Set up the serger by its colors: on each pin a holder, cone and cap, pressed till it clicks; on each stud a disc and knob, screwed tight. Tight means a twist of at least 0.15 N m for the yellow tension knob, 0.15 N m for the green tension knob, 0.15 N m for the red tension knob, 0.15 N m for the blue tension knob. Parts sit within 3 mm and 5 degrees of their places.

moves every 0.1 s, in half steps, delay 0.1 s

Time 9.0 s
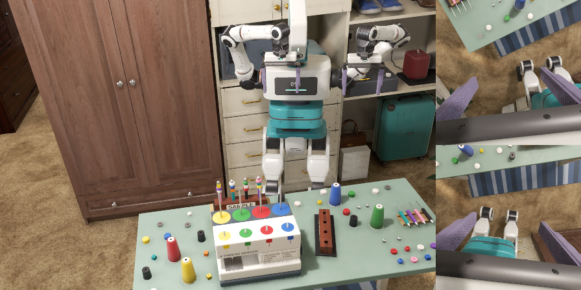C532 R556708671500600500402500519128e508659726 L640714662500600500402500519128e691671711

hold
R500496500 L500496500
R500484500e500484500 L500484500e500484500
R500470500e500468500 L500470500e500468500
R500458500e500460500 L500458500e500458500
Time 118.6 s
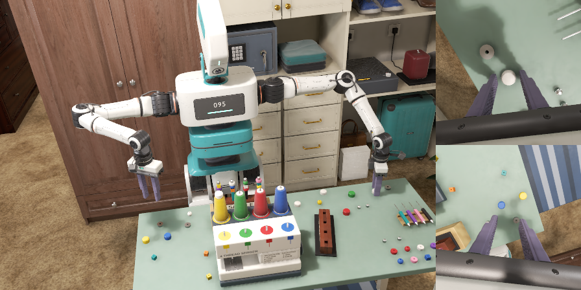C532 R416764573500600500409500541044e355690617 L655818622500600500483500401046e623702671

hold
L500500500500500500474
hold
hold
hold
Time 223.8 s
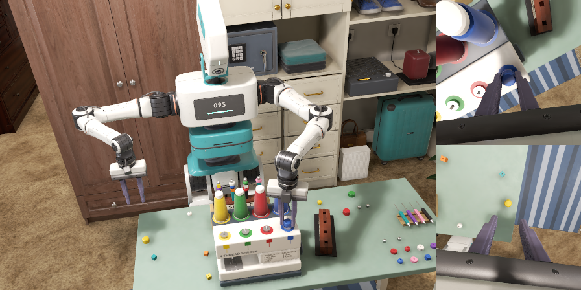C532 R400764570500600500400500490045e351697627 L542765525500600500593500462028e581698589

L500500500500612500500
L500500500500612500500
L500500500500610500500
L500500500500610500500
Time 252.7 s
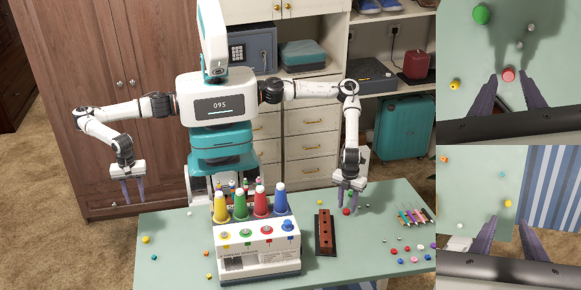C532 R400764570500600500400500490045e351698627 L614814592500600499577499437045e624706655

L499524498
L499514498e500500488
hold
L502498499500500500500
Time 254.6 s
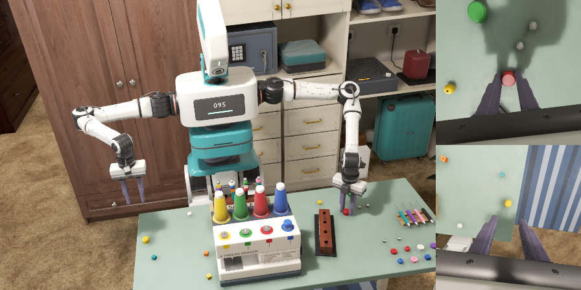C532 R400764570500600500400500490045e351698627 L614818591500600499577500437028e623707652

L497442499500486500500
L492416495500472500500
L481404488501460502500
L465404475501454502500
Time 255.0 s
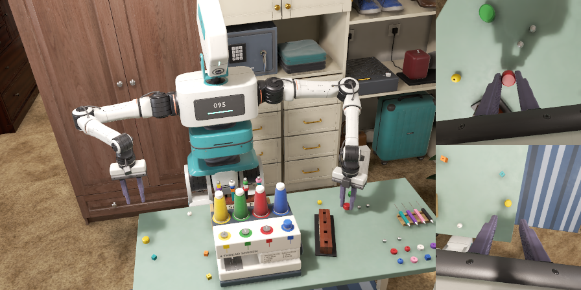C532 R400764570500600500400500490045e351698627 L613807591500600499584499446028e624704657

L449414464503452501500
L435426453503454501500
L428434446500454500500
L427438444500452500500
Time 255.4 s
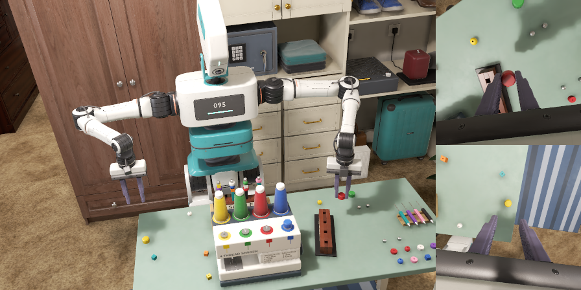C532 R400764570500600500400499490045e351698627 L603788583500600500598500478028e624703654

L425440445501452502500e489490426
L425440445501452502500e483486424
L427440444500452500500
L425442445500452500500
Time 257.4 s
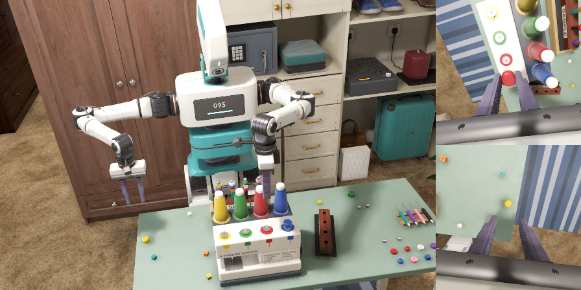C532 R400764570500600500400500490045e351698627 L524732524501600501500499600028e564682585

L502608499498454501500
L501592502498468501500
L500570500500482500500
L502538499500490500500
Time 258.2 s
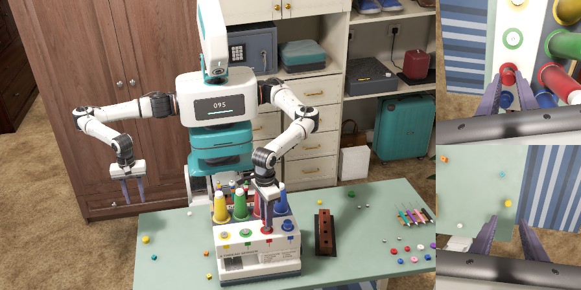C532 R400764570500600500400500490045e351698627 L523759523500600500465500593028e568696584

L500506500
L498514501
L498520501
L500520500
L500518500
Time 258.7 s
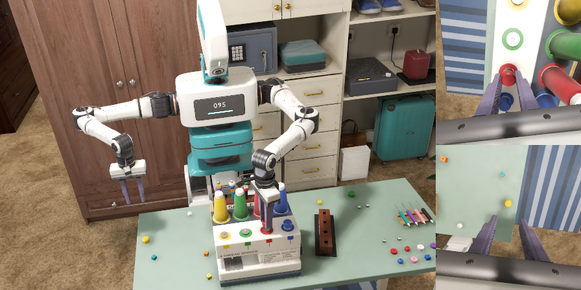C532 R400764570500600500400500490045e351698627 L523762523500600500465500594028e568697584

L500514500
L500508500
hold
hold
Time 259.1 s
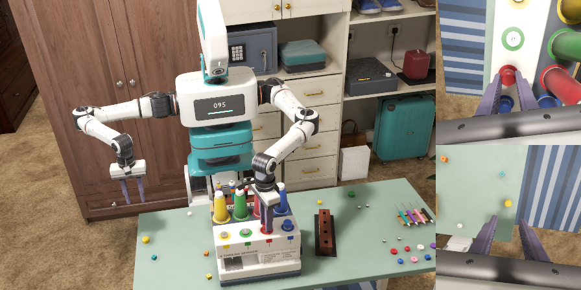C532 R400764570500600500400500490045e351698627 L523765523500600500465500594028e568698584

L500502500500536500500
L500502500500574500500
L500502500500596500500
L500502500500606500500
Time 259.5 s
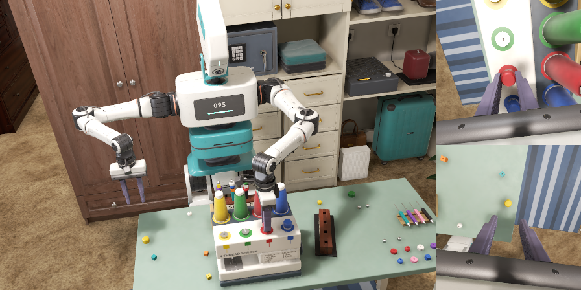C532 R400764570500600500400500490045e351698627 L523765523500600500500500600028e568698584

L500502500500610500500
L499502498500610500500
L499502498500610500500
L499502498500612500500
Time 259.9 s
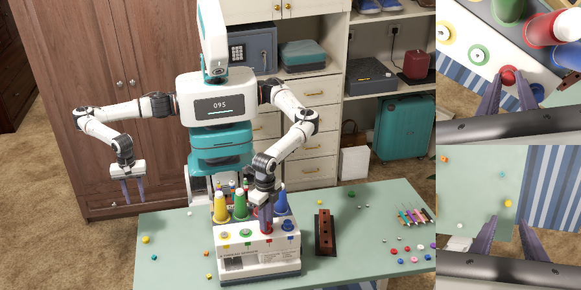C532 R400764570500600500400500490045e351698627 L523765523500600500573500568028e568699584

L499502498500612500500
L499502498500610500500
L499502498500610500500
L499502498500612500500
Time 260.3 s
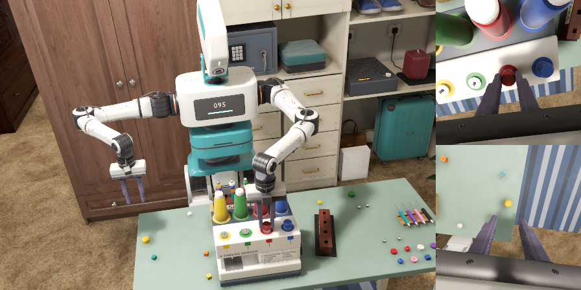C532 R401764570500600500400500490045e351698627 L523765524500600500600500491028e568699584

L499502498500612500500
L499502498500610500500
L497502499500610500500
L497502499500610500500
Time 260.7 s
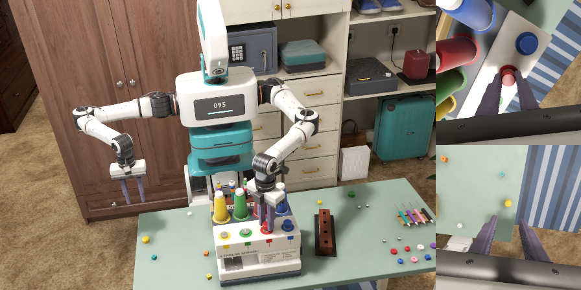C532 R400764570500600500400500490045e351698627 L523765523500600500561500420028e568699584

L497502499500612500500
L497502499500612500500
L497502499500610500500
L497502499500610500500
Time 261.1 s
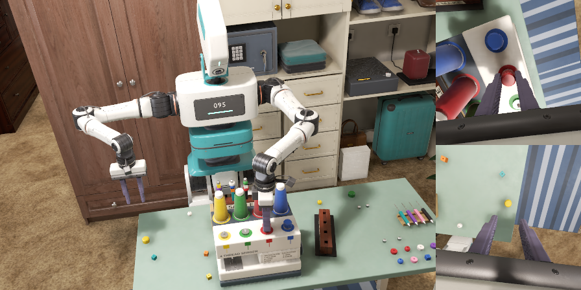C532 R401764570500600500400500490045e351698627 L523765523500600500472500404028e568699584

L497502499500612500500
L497502499500612500500
L497502499500610500500
L498502501500610500500
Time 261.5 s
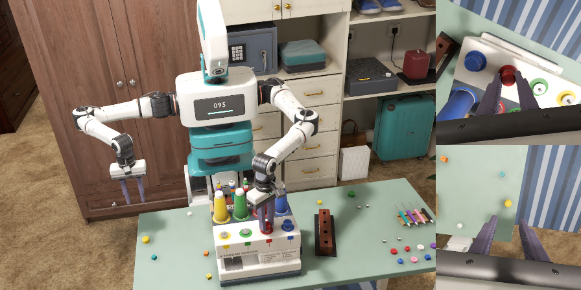C532 R400764570500600500400500490045e351698627 L523765523500600500415500448028e567699584

L498502501500602500500
L498502501500580500510
L498502501500520500500
L498502501500458500500
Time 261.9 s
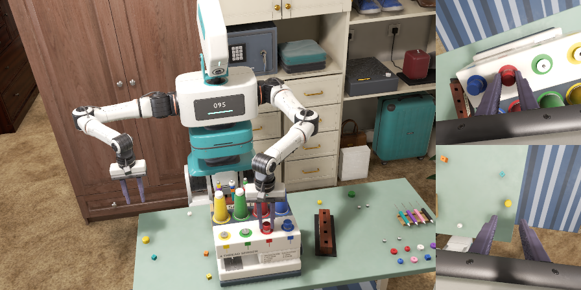C532 R400764570500600500400500490045e351698627 L523765523500600500400500509028e568699584

L498502501500416500500
L500502500500396500500
L502498499500390500500
L500498500500390500500
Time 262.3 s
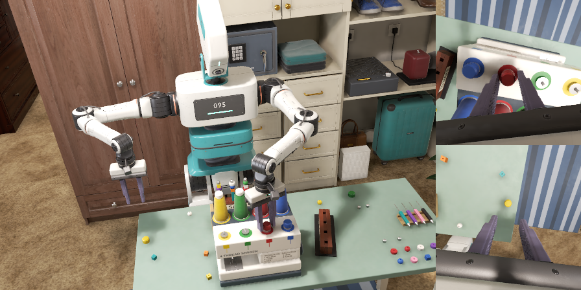C532 R400764570500600500400500490045e351698627 L523765523501600500415501448038e567699584

L500500500498390501500
L500500500498388501500
L500500500500388500500e501494502
L500500500500390500500
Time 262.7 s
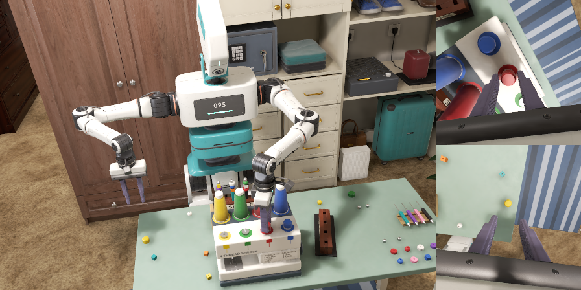C532 R400764570500600500400500490045e351698627 L523765523500600500482500402038e568699584

L499500498500390500500
L500502500500390500500
L500500500500390500500
L500500500498388501500
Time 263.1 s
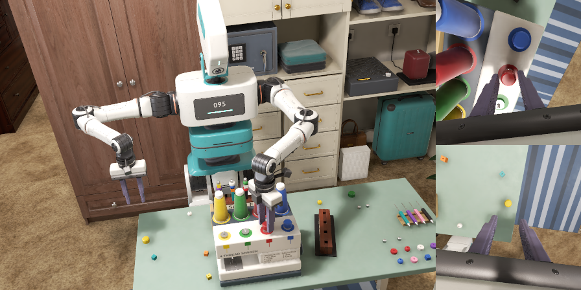C532 R400764570500600500400500490045e351697627 L523765523500600500568500427038e567698584

L500500500498388501500
L500500500500390500500
L500500500500390500500
L500500500500390500500
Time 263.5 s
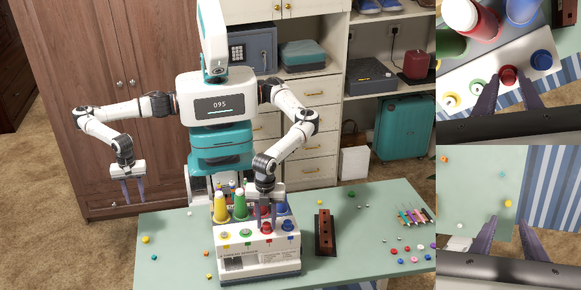C532 R400764570500600500400500490045e351697627 L523765523500600500600500501038e568699584

L500500500500390500500
L500500500500388500500
L500500500500388500500
L500500500500392500500
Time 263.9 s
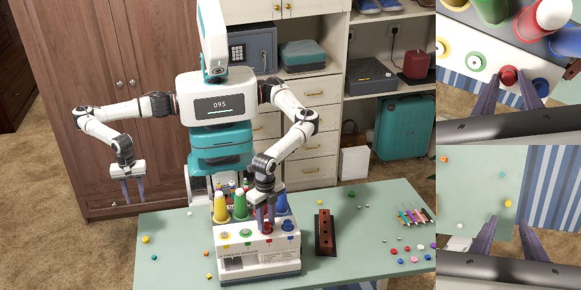C532 R400764570500600500400500490045e351697627 L523765523500600500573500568038e568699584

L500500500500406500500
Re500502500 L500500500500430500482e500492500
L500500500500488500500
L500498500500546500500
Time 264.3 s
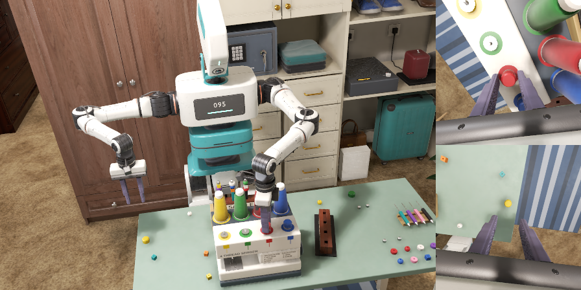C532 R400764570500600500400500490045e351697627 L523765523500600500523500597038e568698584

L500498500500584500500
L499500498500602500500
L499500498500608500500
L499500498500610500500
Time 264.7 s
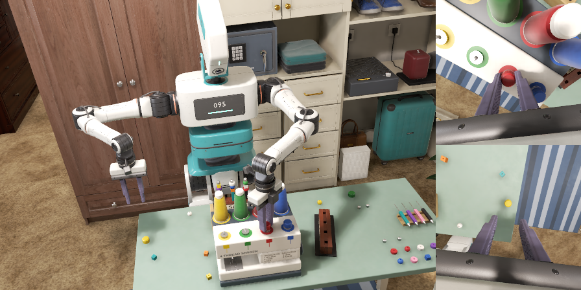C532 R401764570500600500400500490045e351697627 L523765524500600500583500556027e568698584

L499498498500612500490
L499498498500612500500
L499498498500610500500
L499498498500610500500
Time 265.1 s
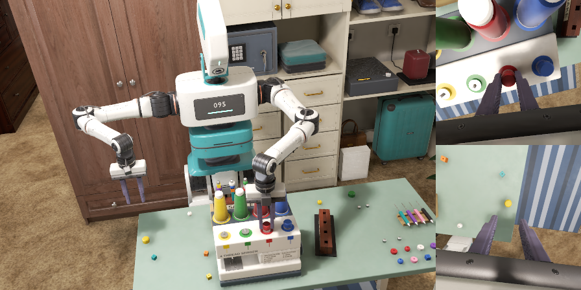C532 R401764570500600500400500490045e351697627 L523765524500600500599500486027e568698584

L499498498500612500500
L498498497500612500500
L496498498500610500500
L497498499500610500500
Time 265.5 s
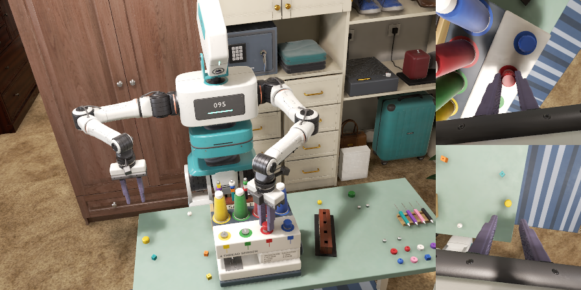C532 R401764570500600500400500490045e351697627 L523765524500600500548500412027e568698584

L497498499500612500500
L497498499500612500500
L497498499500612500500
L497498499500610500500
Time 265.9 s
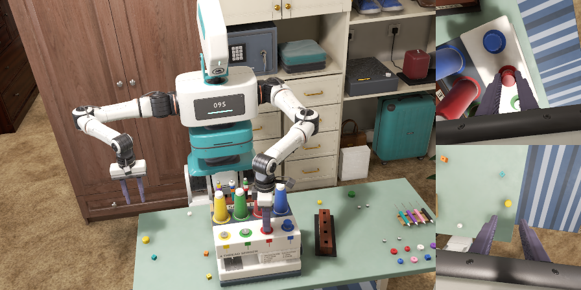C532 R401764570500600500400500490045e351697627 L523765523500600500477500403027e568698584

L497498499500610500500
L497498499500612500500
L498498501500612500500
L498498501500608500500
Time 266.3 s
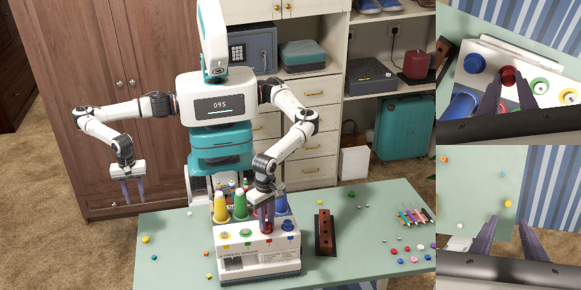C532 R401764570500600500400500490045e351697627 L523765523500600500412500452027e568698584

L498498501502594499500
L498498501500576500500
L498498501500544500500
hold
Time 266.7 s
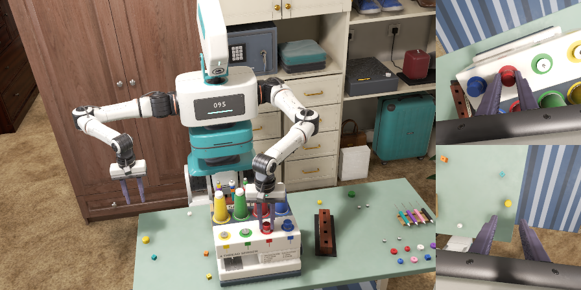C532 R401764570500600500400500490045e351697627 L523765523500600500401500516027e568699584

hold
hold
L498498501500470500511
L498498501500436500500
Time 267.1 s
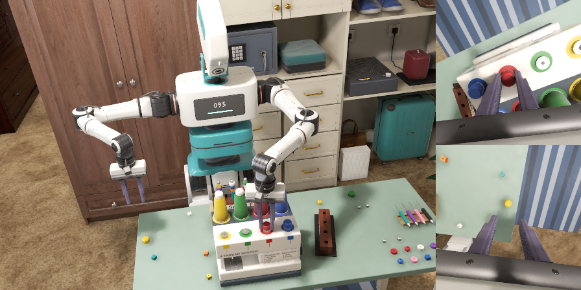C532 R401764570500600500400500490045e351697627 L523765523500600500400500508027e568699584

L498498501500412500500
L498498501500398500500
L498498501500390500500
L503500501500388500500
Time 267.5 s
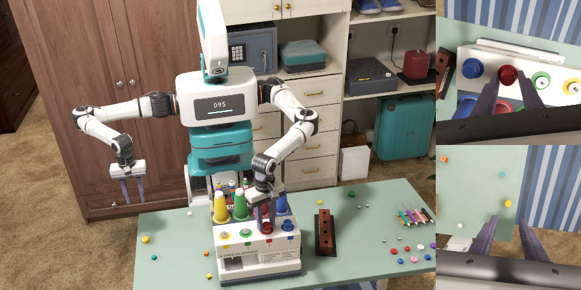C532 R400764570500600500400500490045e351697627 L523765523500600500420500440038e567699584

L502502499500388500500
L500502500500390500500
L500500500500390500500
L500500500500388500500
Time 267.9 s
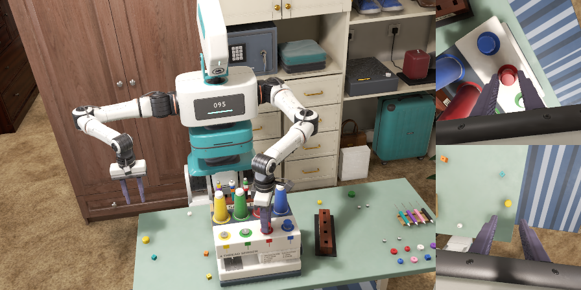C532 R400764570500600500400500490045e351697627 L523765523500600500491500400038e567699584

L500500500500388500500
L500500500500390500500
L500500500498390501500
L500500500498390501500
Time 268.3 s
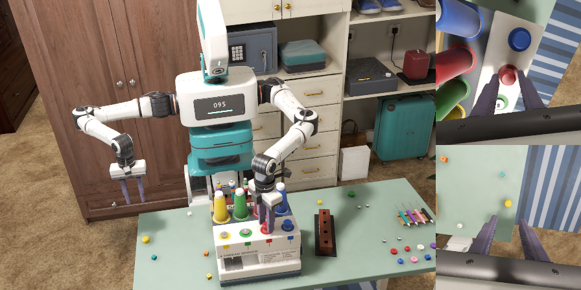C532 R400764570500600500400500490045e351697627 L523765523500600500560500420038e567699584

L500500500500390500500
L500500500500388500500
L500500500500388500500
Re500502500 L502500499500390500500e501492502
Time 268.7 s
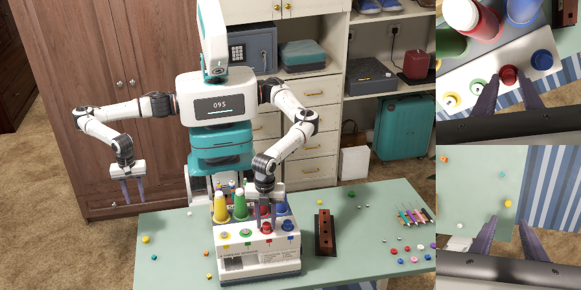C532 R400764570500600500400500490045e351697627 L523765523500600500600500502038e568699584

L500500500500390500500
L500500500500390500500
L500500500500390500500
L500500500500392500500
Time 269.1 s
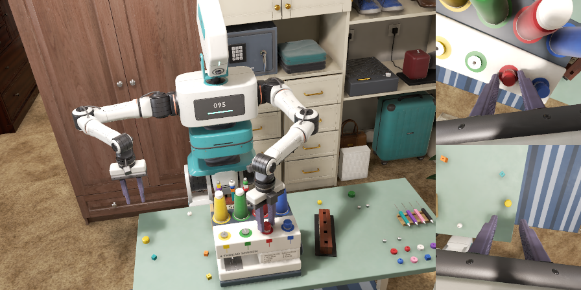C532 R400764570500600500400500490045e351698627 L523765523500600500574500567038e568698584

L500500500500404500500
L500500500500430500481
L500500500500488500500
L500500500500544500500
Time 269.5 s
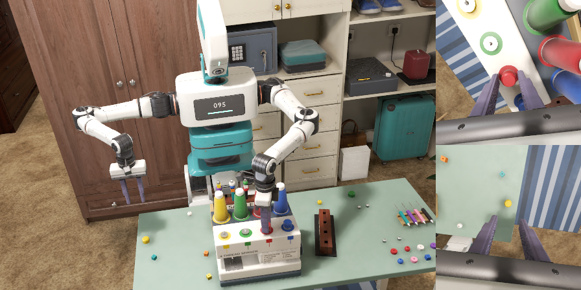C532 R400764570500600500400500490045e351698627 L523765523500600500523500597038e568698584

L500500500500584500500
L500500500500602500500
L499500498500610500500
L499500498500612500500
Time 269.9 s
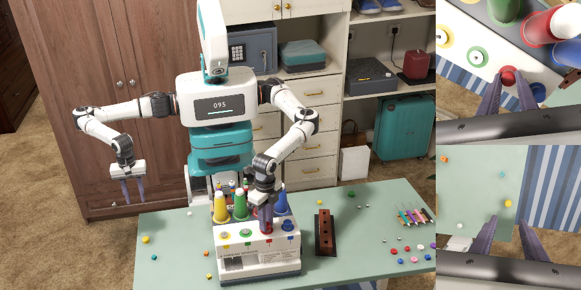C532 R400764570500600500400500490045e351698627 L523765524500600500577500564027e568698584

L499500498500610500500
L499500498500610500490
L499500498500612500500
L499500498500612500500
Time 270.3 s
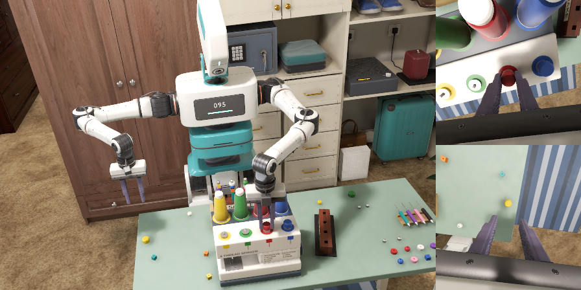C532 R401764570500600500400500490045e351698627 L523765524500600500599500486027e568698584

L499500498500610500500
L499498498500610500500
L497500499500612500500
L497500499500612500500
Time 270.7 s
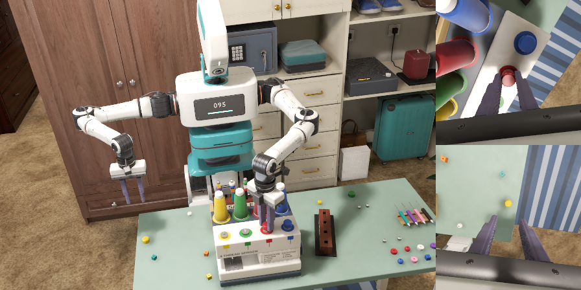C532 R401764570500600500400500490045e351698627 L523765524500600500547500412027e568698584

L497498499501610502500
L497498499501610502500
L497498499500612500500
L497498499500612500500
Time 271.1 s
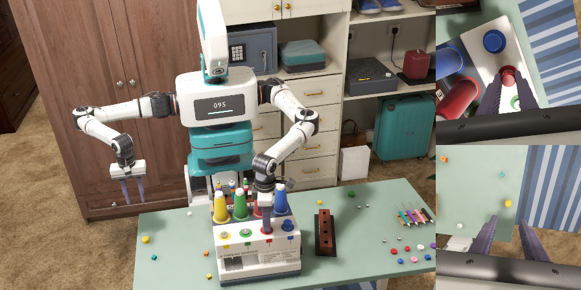C532 R401764570500600500400500490045e351698627 L523765523500600500467500406027e568699584

L497498499500610500500
L497498499500610500500
L498498501500612500500
L498498501502610499500
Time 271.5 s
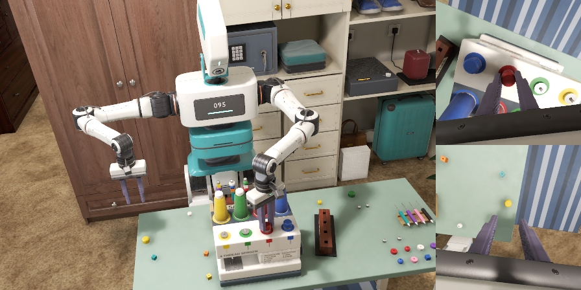C532 R401764570500600500400500490045e351698627 L523766523500600500412500452027e568699584

L498498501502594499500
L498498501500570500511
L498498501500514500500
L498498501500456500500
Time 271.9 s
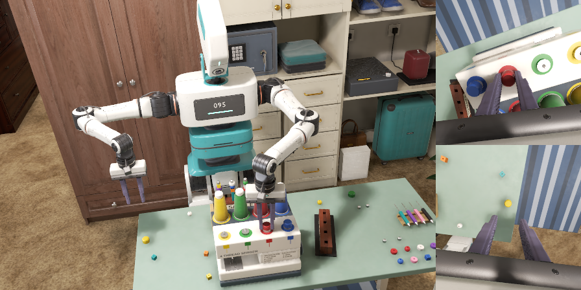C532 R400764570500600500400500490045e351698627 L523766523500600500400500510030e568699584

L500500500500416500500
L502502499500396500500
L503502501500390500500
L501500502500390500500
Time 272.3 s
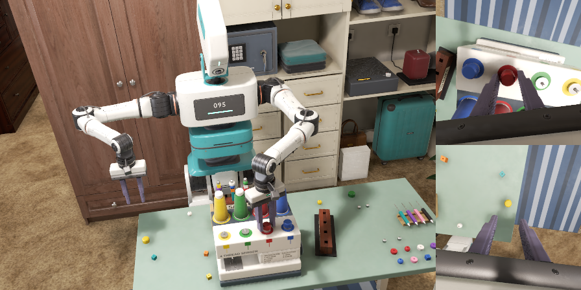C532 R400764570500600500400500490045e351698627 L523765523500600500420500439038e568699584

L500500500500388500500
L500500500500388500500
L500500500500390500500
L500500500500390500500
